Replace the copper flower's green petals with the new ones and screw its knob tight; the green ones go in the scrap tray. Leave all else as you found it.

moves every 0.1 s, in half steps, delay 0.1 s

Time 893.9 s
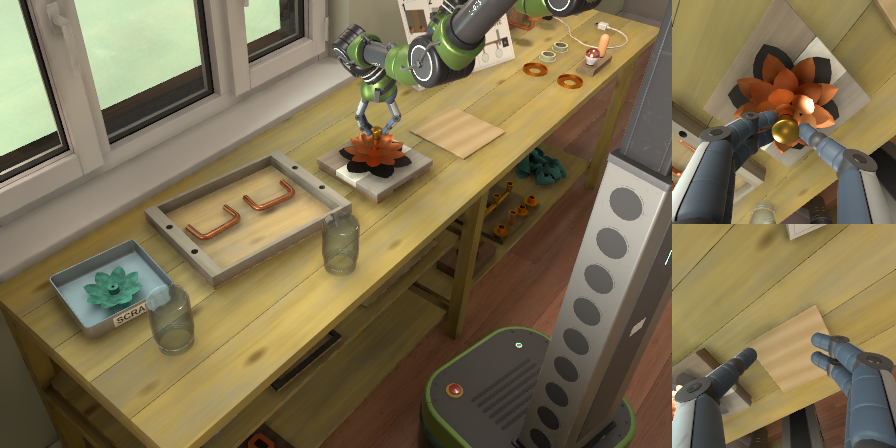C540 R574721690500600500594500533059t500461645i512538647m488537647e635641625 L527731620499600500596501474022t500523645i512484646m488483646e552647552

L502498496498652500500
L502498496498652500500
L502498496498652500500
L502498496498652502500
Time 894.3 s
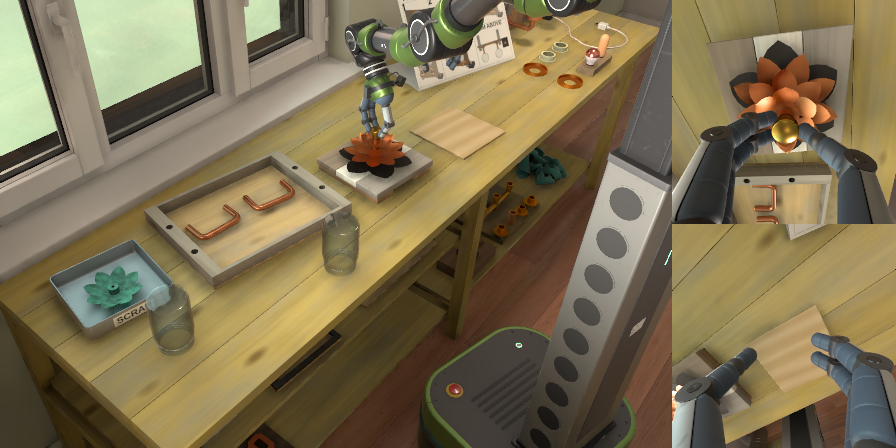C540 R574721690500600500594500533059t500461645i512538647m488537647e635641625 L527731620500600501545501411022t500523645i512484646m488483646e552639563

L500498496498652502500
L500498496498652502500
L500498496498652502500
L500498496500652502500
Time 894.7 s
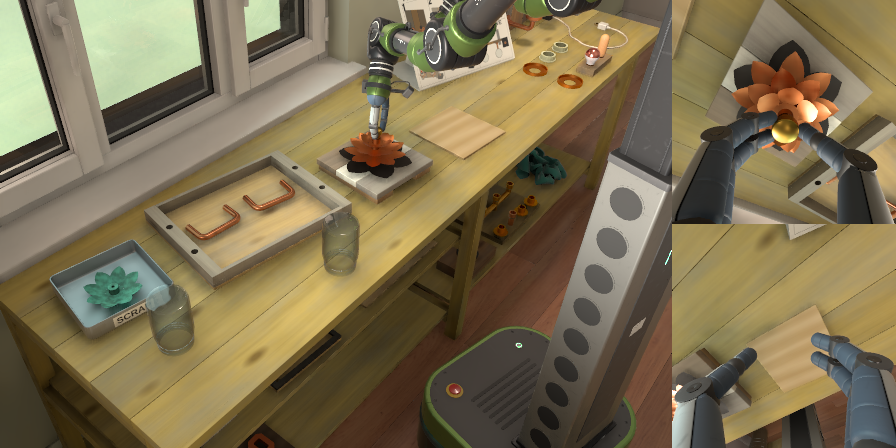C540 R574721690500600500594500533059t500461645i512538647m488537647e635642625 L527731620501600500465501406022t500523645i512484646m488483646e559643561

L498498496500654502500
L498498498500654502500
L498498498502654502500
L498498498502652502500
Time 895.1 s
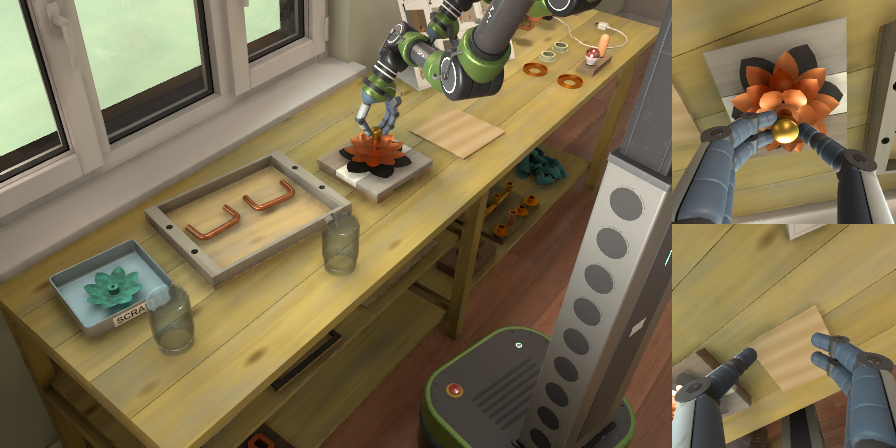C540 R574721690500600500594500533059t500461645i512538647m488537647e635641625 L527731620501600499407501464022t500523645i512484646m488483646e566653548

L498498498504652502500
L498498498504650502500
L498498500504640502500t500497499m500502499
L498498500504612504500t500499500i500501500m500501500
